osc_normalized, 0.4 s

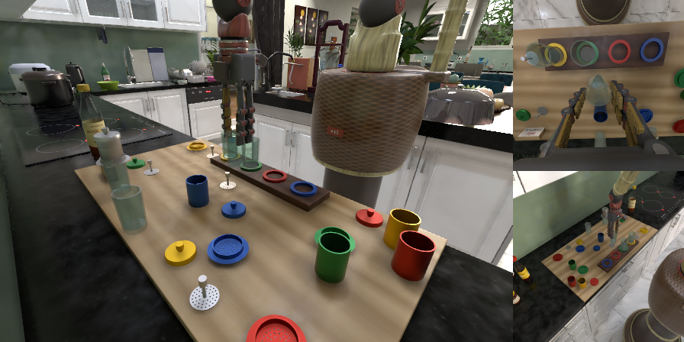R 587 -52 160, 0 0 -100, -3 100 0, 50. Camera 952 423 341, -61 -66 -43, -74 67 1

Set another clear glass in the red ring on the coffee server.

[-0.390, 0.306, -0.053, 0.000, 0.000, 0.000, 0.37]
